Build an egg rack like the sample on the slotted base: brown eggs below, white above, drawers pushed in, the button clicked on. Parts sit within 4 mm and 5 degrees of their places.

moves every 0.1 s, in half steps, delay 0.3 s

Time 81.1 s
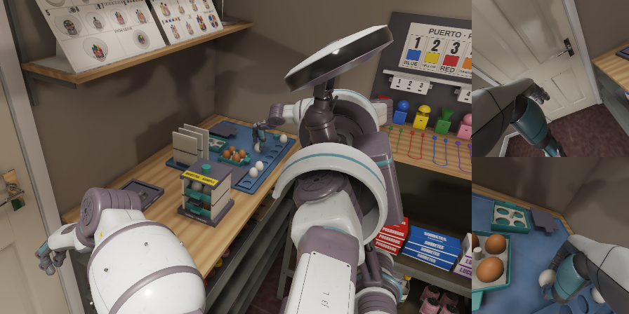C531 R540717661500600500460500592021t521529653i523585656m509554593e655636593 L422655386500600500596500471119t522514652i530370654m506370654e516605284

Rm500500496
Rt501512498i501490498m500500496
Rm500500496
Rm500500496
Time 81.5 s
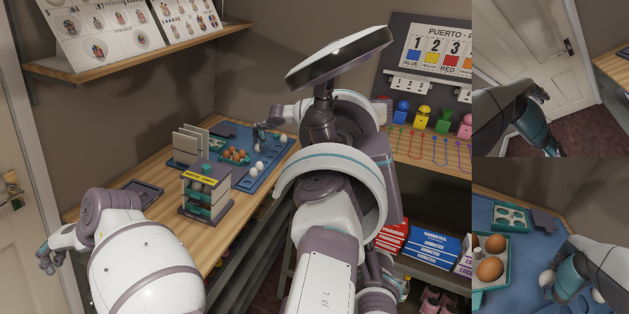C531 R540717661500600500460500592019t522529653i523583655m509554589e655636593 L422655386500600500596500471119t522514652i530370654m506370654e516605284

hold
Rm500500496
R496488499
R487464501m500500497
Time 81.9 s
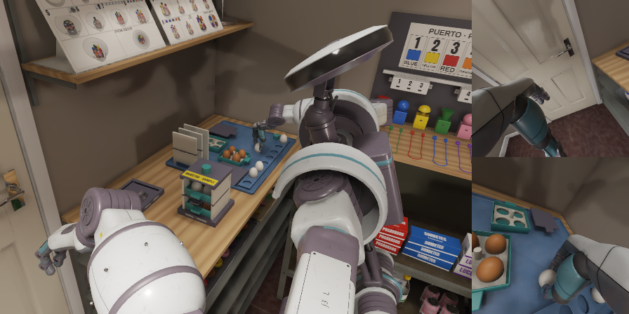C531 R540717661500600500460500592019t522530653i523584655m509554584e655636593 L422655386500600500596500471119t522514652i530370654m506370654e516605284

R462452504m500501498
R429458506e447476543
R402470509m500502498e423462560
R391480510
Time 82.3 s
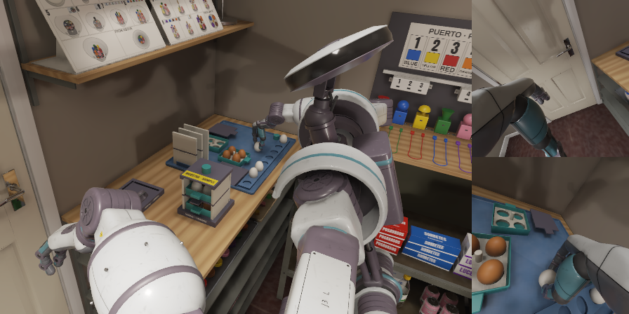C531 R537711661500600500460500592019t522530653i523584655m509554580e654635594 L422654386500600500596500471119t522514652i530370654m506370654e516605284

R389484512
R393486511
R393484509
R393484509
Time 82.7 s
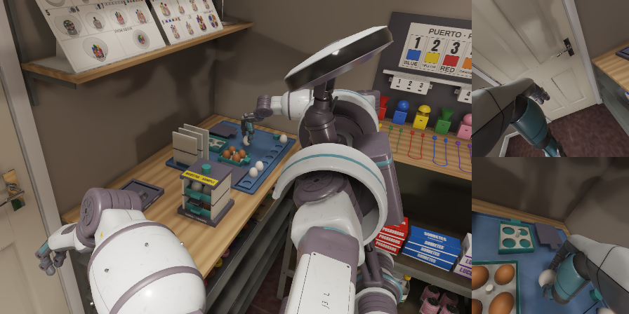C531 R518707663500600500460500592020t522530653i523584655m509556578e635627607 L422655386500600500596500471119t522514652i530370654m506370654e516605284

R391484510502498500500
R391488510
R397490510
R408492508e393456511
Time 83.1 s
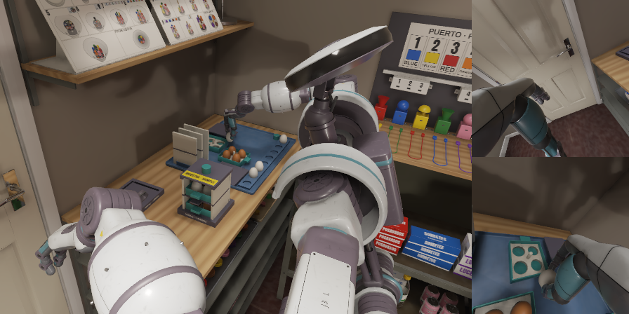C531 R496704665500600500460500591020t522530653i523584655m509556578e612614616 L422654386500600500596500471119t522514652i530370654m506370654e516605284

R427492506e417476504
R448496505
R470496504
R489500502
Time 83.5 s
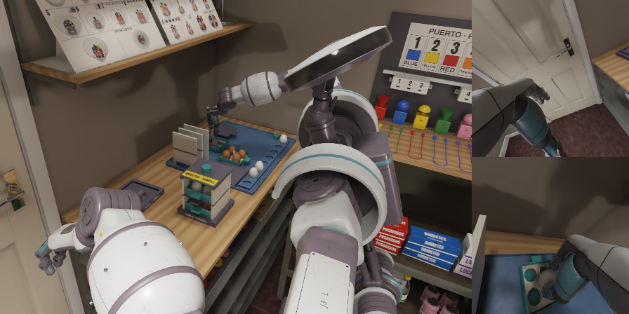C531 R475702667501600500459500591020t522530653i523584655m509556578e590604619 L422655386500600500596500471119t522514652i530370654m506370654e516605284

hold
hold
hold
R502518502
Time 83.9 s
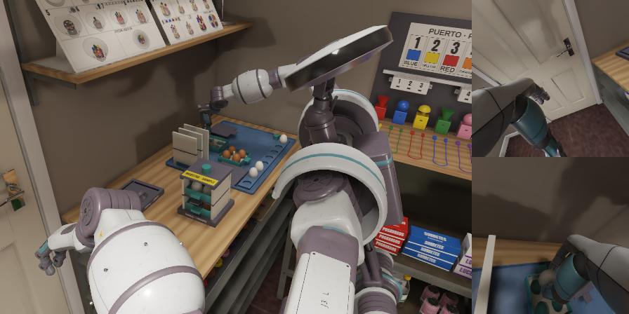C531 R470702667500600500459500591020t522530653i523584655m509556578e585603619 L422655386500600500596500471119t522514652i530370654m506370654e516605284

R503536503
R503548503
R502548502500502500500
R502542502
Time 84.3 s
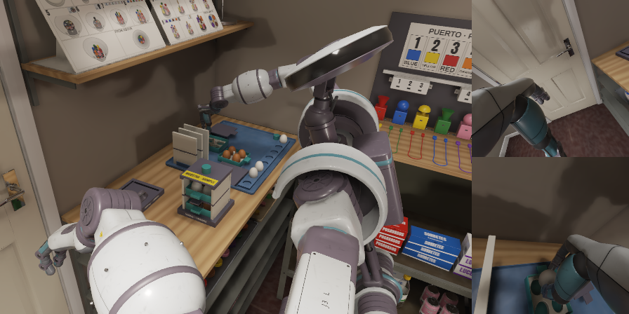C531 R470704667500600501459500591020t522530653i523584655m509556578e584603619 L422655386500600500596500471119t522514652i530370654m506370654e516605284

R500534500
R500524498
R500518498
R500508500
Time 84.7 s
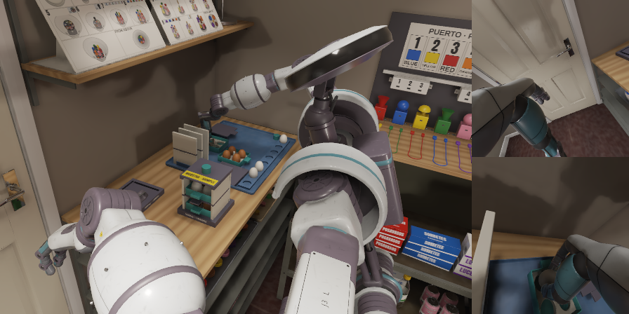C531 R470713668501600500460500592020t522530653i523584655m509556578e580604619 L422655386500600500596500471119t522514652i530370654m506370654e516605284

Rt500508498i501492498
Rt500503500i500497500
Rt500499500i500501500
hold
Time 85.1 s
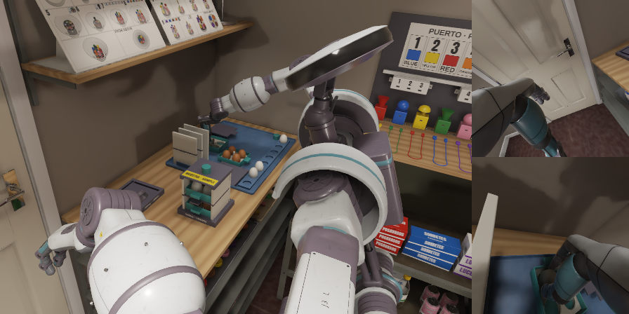C531 R470716668500600500460500592020t522530653i523584655m509556578e579605619 L422655386500600500596500471119t522514652i530370654m506370654e516605284

Rt500499500i500501500
Rt500499500i500501500
Rt501498500i500502500
hold
R500496500t500499500
R500476500
R504454501t500499500i500502500m500500501
R529444507t500495500i499505500m500499507
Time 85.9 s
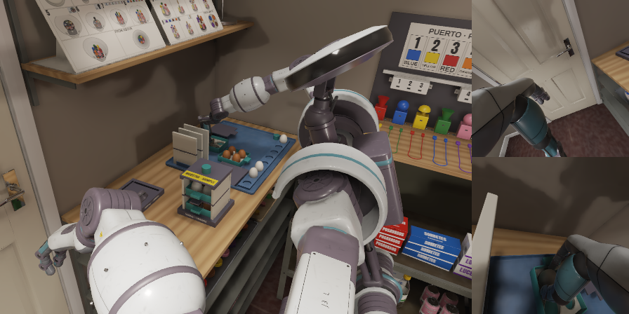C531 R470716668500600500460500592025t522527653i522587655m509556578e579605619 L422655386500600500596500471119t522514652i530370654m506370654e516605284

R561454512498500500500t500494500i499506500m500498509
R586472517t500496500m500498509
R600490521m500500507
R606500522m500500505
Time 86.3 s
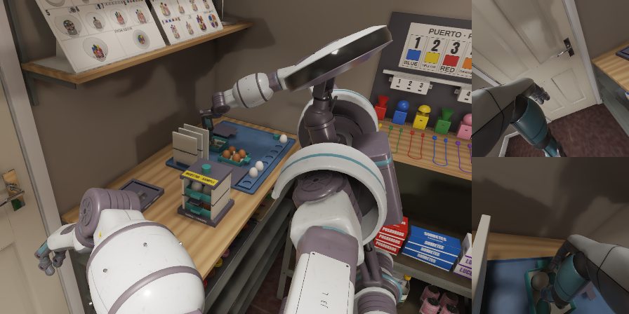C531 R476707669500600501460500592030t522523653i522592655m509555585e590605619 L421655386500600500596500471119t522514652i530370654m506370654e516605284

R606502520
R604502519
R604500519m500500501e603556464
R604500519e595548460
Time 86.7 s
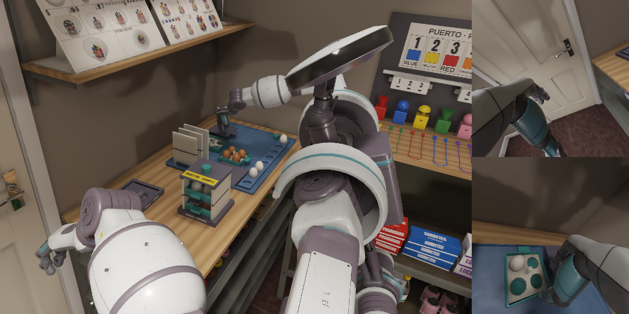C531 R498705673500600500460500592032t522521653i522594655m509554592e614615616 L422655386500600500596500471119t522514652i530370654m506370654e516605284

R606500522
R606500522
R604500521
R604500519e573534451
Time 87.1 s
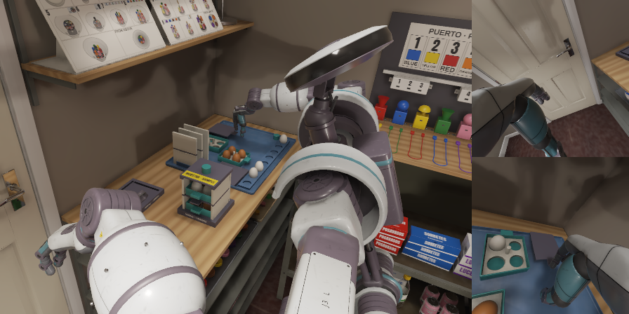C531 R522705678500600500460500591032t522521653i521594655m509554593e634626607 L422655386500600500596500471119t522514652i530370654m506370654e516605284

R604500521e568522452
R604500521e564520451
R606502522e558522452
R604500521e554518453
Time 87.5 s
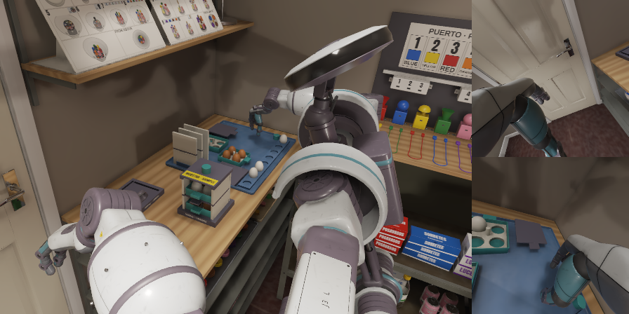C531 R544705682500600500459500591032t522521653i521594655m509554593e650634597 L422655386500600500596500471119t522514652i530370654m506370654e516605284

R604502519e549512456
R595504517e544506459
R580504516e534504467
R557506513e521504478
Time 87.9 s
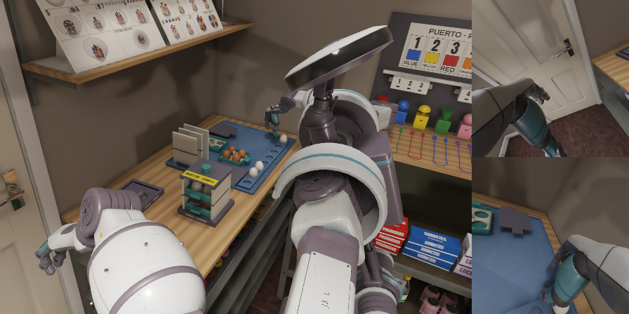C531 R566705687500600500459500591032t522521653i521594655m509554593e661638587 L422655386500600500596500471119t522514652i530370654m506370654e516605284

R535510508e513500487
R516508504
hold
R500500500502500500500
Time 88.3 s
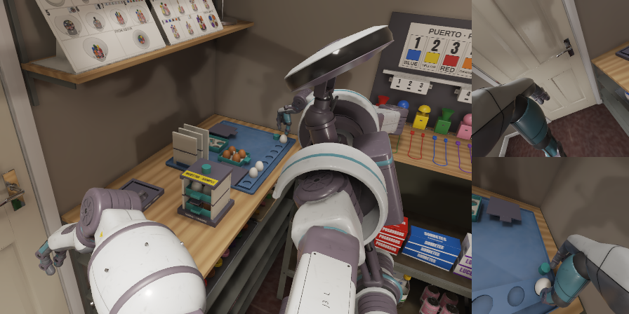C531 R576706689500600500459500591032t522521653i521594655m509554593e666639582 L422655386500600500596500471119t522514652i530370654m506370654e516605284

hold
hold
R500518500
R502534500
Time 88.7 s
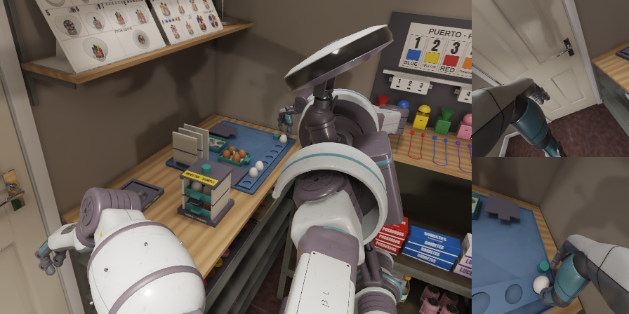C531 R577707689500600501460499591032t522521653i521594655m509554593e666639582 L422655386500600500596500471119t522514652i530370654m506370654e516605284

R504542501
R502538500
R502534498
R500526498
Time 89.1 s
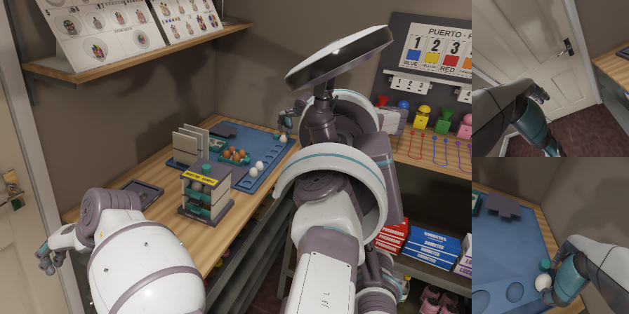C531 R577712689500600501459499591032t522521653i521594655m509554593e666640582 L422655386500600500596500471119t522514652i530370654m506370654e516605284

R500514500
hold
hold
Rt500502500i500497500
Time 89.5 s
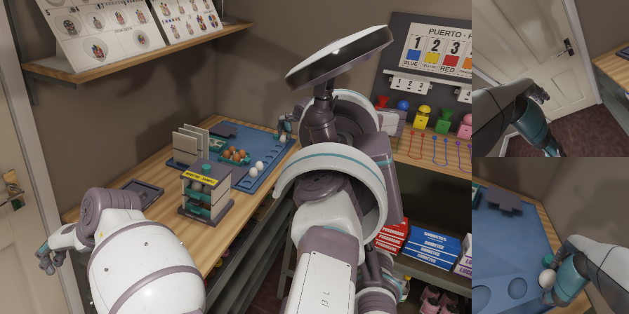C531 R577717689500600501460499591032t522521653i522594655m509554593e665642582 L422655386500600500596500471119t522514652i530370654m506370654e516605284

Rt500505500i501494500
Ri501494500
Rt500504500i501494500
Rt500504500i501494500
Rt500504500i501494500
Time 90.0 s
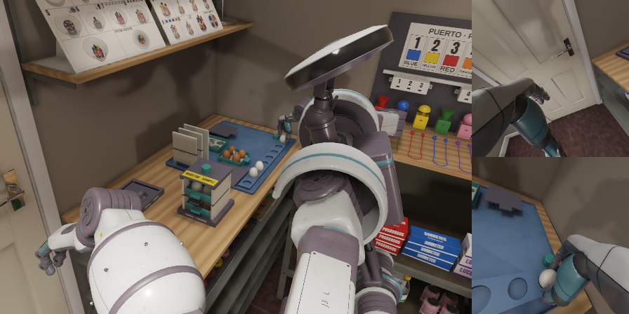C531 R577718689500600501460499591026t522525653i522589655m509554593e665642582 L422655386500600500596500471119t522514652i530370654m506370654e516605284

Rt499504500i500494500
Rt500502499i500497499
Rt500506499i500493498m500500497
Rt501510498i501490497m500499496
Rt501511498
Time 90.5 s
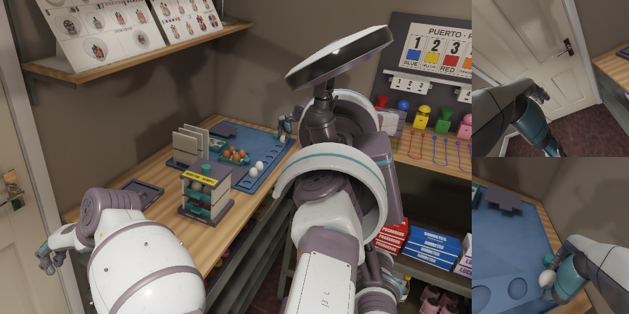C531 R577717689500600501460499591021t521527653i523583655m509554593e665642582 L422655386500600500596500471119t522514652i530370654m506370654e516605284

Rt501512498i501490498m500500496
Rm500500496
Rt501511498m500500496
Ri502489497m500500496
R498496500
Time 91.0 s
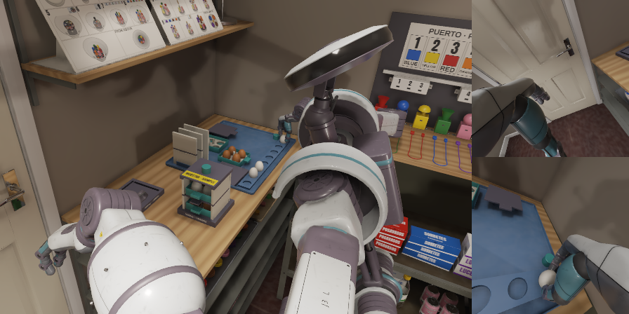C531 R577718689500600501460499591020t521528653i523583655m509554587e665642582 L422655386500600500596500471119t522514652i530370654m506370654e516605284

R492478498m500500496
R480460496e498484508
R449456490
R419466486m500501498
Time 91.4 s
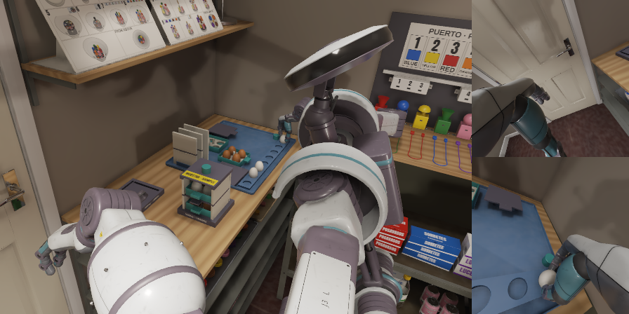C531 R577716689500600501460499591019t522528653i523583655m509554582e665642582 L422655386500600500596500471119t522514652i530370654m506370654e516605284

R399478483
R395488482498500500500e450484548
R395492482m500501499e448476550
R395490482
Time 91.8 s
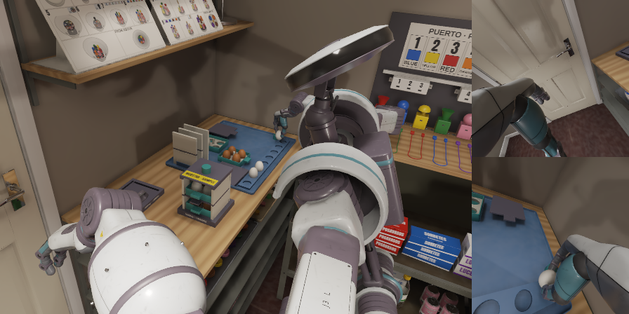C531 R562709686500600501460499591020t522528653i523583655m509554579e660640587 L422655385500600500596500471119t522514652i530370654m506370654e516605284

R396488481
R396490481
R398490481e432466548
R397490483e427454549
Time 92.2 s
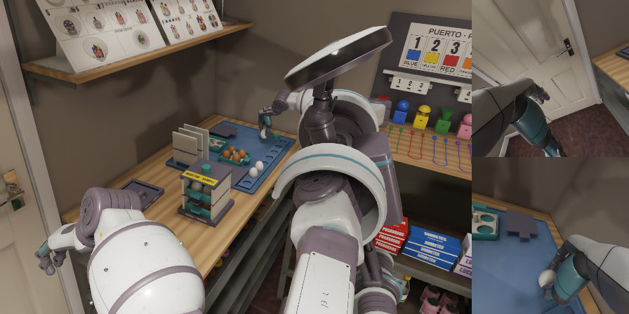C531 R543707683500600500460500592020t522528653i523583655m509555578e648635598 L422654386500600500596500471119t522514652i530370654m506370654e516605284

R398490481
R396490481
R395486482
R399490483
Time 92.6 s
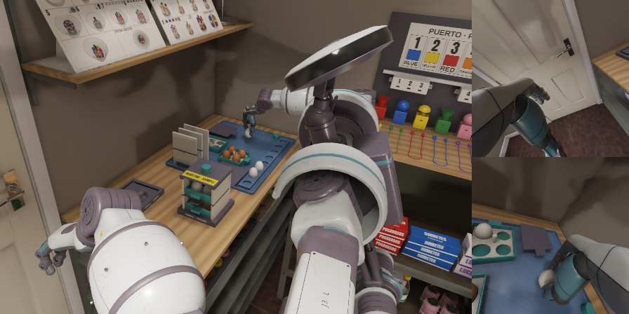C531 R522705679500600500460500591020t522528653i523583655m509555578e633627608 L422655386500600500596500471119t522514652i530370654m506370654e516606284

R409492484
R421492486
R441494489
R463494492500500500500
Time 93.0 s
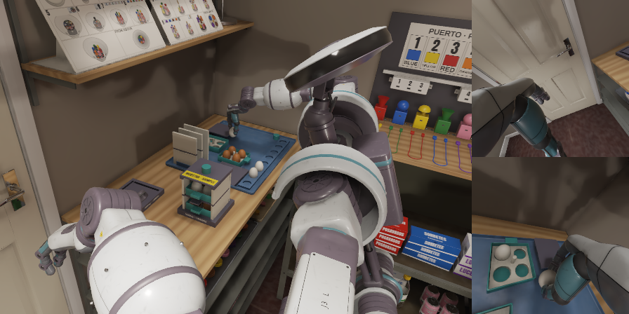C531 R500703675500600500460500592020t522528653i523583655m509555578e615616615 L422655386500600500596500471119t522514652i530370654m506370654e516605284

R482496496
hold
hold
hold
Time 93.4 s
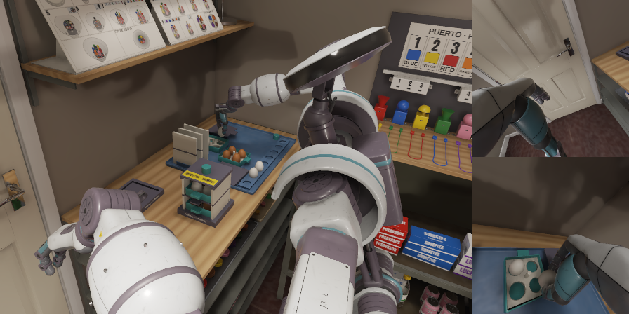C531 R489702673501600500460500592020t522528653i523583655m509555578e605610618 L422655386500600500596500471119t522514652i530370654m506370654e516605284

R500516502
R502534502502498500500
R502546502
R502548502
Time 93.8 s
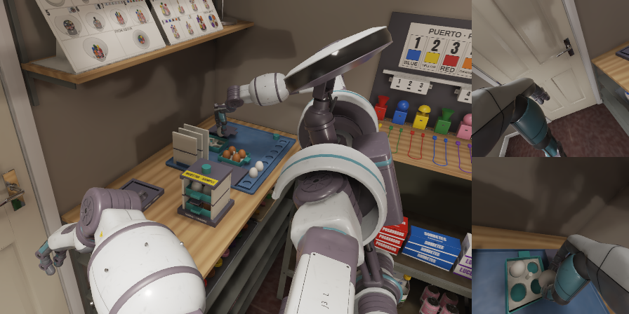C531 R489703673500600500460500592020t522528653i523583655m509555578e605610618 L422655386500600500596500471119t522514652i530370654m506370654e516605284

R500540500
R500534500
R500522500
R500516500
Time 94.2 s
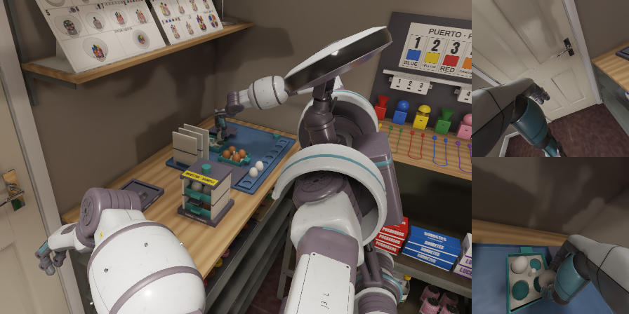C531 R489712674500600501459500591020t522528653i523583655m509555578e601609618 L422655386500600500596500471119t522514652i530370654m506370654e516605284

R502510498
R500504500t502508499i501492499
Rt500503500i500497500
R500500500t500499500i500500499
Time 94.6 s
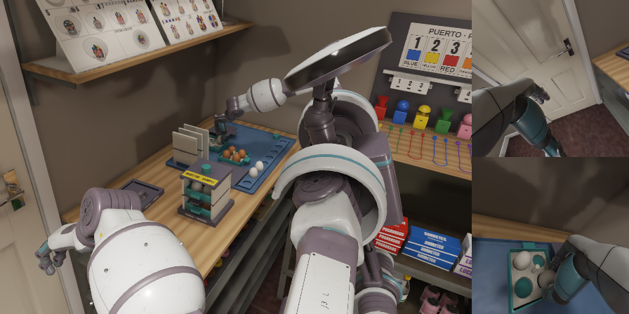C531 R489716673500600501459499591020t522528653i523583655m509555578e599609619 L422655386500600500596500471119t522514652i530370654m506370654e516605284

Ri500500499
Rt499499500i500501500
Rt500499500i500501500
R500496500t500498500
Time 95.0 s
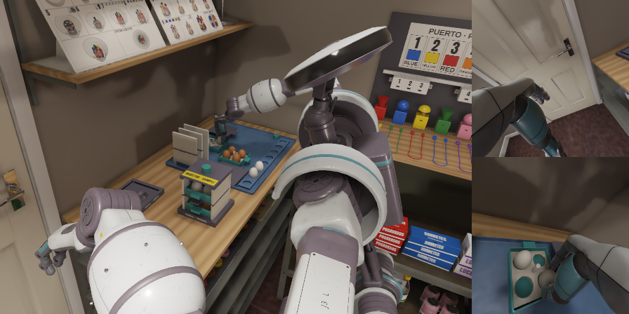C531 R489716673500600501459499591022t522527653i523584655m509555578e599609619 L422655386500600500596500471119t522514652i530370654m506370654e516605284

R500474500
R503450495i500501500
R520444474500490500500t499496500i499507500m500499505
R542456450500478500500t500495500i499508500m500499507
